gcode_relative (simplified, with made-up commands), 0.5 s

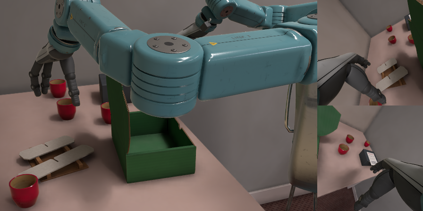R 538 -74 161, 0 0 -100, 100 0 0, 96, tips 15 -12 123, 21 106 124, 4 106 125. L 573 397 207, -1 0 -100, -100 5 1, 96, tips 15 10 124, 21 -103 125, 4 -104 125. Base. Camera -68 933 525, 53 -75 -39, -82 -57 0

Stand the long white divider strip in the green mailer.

T2 G91 G1 X19.1 Y-7.1 Z-65.2 A-0.1 B0.4 C-2.0 S64.9
T2 M100 (thumb) 0.2 -12.6 0.8
T2 M100 (index) -0.1 10.6 0.9
T2 M100 (middle) 0.0 9.1 0.0
